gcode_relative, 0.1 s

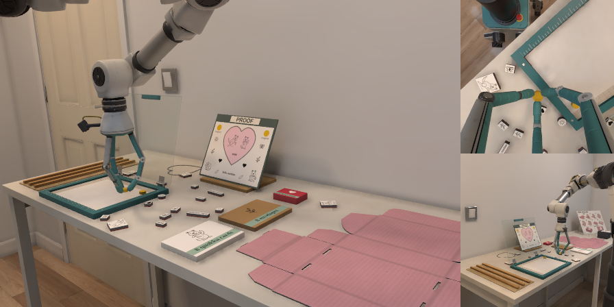R 213 -360 61, 0 0 -100, 88 -47 0, 15, tips 0 -13 199, 13 7 199, -12 7 199. Base. Camera -866 -535 394, 97 -10 -23, -11 -99 -4

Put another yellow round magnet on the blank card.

G91 G1 X24.3 Y9.0 Z0.2 A0.0 B0.0 C-2.6 S0.2
